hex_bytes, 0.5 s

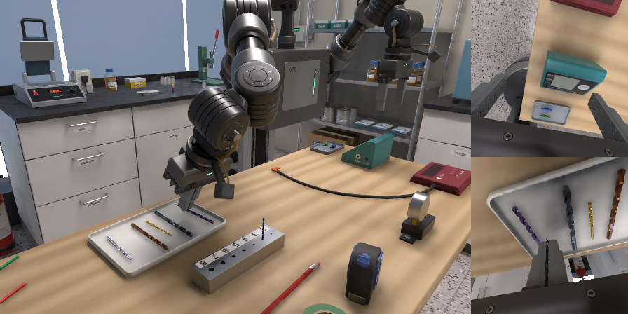R -93 303 563, -33 88 34, -73 -1 -69, 1. L 437 175 917, 0 100 0, -73 0 -69, 110. Camera 1192, 0 35 94, 100 -1 0

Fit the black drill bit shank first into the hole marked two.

90073A60B7F6C51887F998007FF8008008007FF000
